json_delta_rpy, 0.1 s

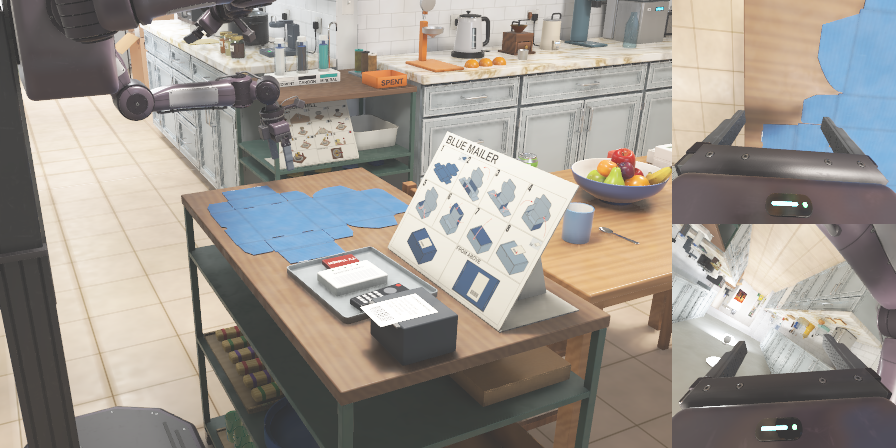R 412 252 1332, -17 93 -33, -73 -34 -60, 110. L 607 218 946, 17 0 -99, -1 -100 0, 110. Base. Camera -98 -1612 1545, 40 84 -38, 90 -43 -1

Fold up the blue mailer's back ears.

{"right": {"position": {"x": 23.2, "y": -3.2, "z": 3.3}, "rotation": {"roll": 2.1, "pitch": 9.2, "yaw": -7.3}}}
